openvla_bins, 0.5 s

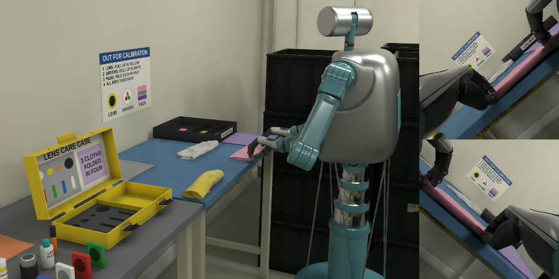R 264 30 2286, -58 71 40, -75 -66 10, 1, tips 15 42 122, 17 59 125, 4 57 125. L 193 72 2127, -54 69 48, 70 68 -20, 0, tips 16 -43 122, 21 -57 125, 4 -56 124. Base. Camera 1462, 1 -97 -26

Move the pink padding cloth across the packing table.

132 130 127 129 128 129 0 126 112 136 129 139 133 128 134 131 132 130 127 128 127 130 0 127 143 135 128 118 132 128 122 130 128 128 128
